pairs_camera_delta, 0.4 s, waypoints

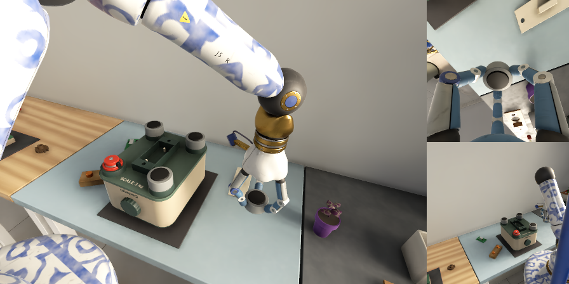R 98 127 486, -4 82 57, 97 -10 21, 46, tips 0 -31 145, 27 15 146, -26 15 146. Base. Camera 495, 5 -82 -57

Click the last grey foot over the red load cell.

position x=-99 y=-84 z=-34 rotation rx=-0.3 ry=+1.6 rz=+1.6 grip=-15 thumb thumb_x=+0 thumb_y=+21 thumb_z=-8 index index_x=-29 index_y=-16 index_z=-15 middle middle_x=+29 middle_y=-16 middle_z=-15
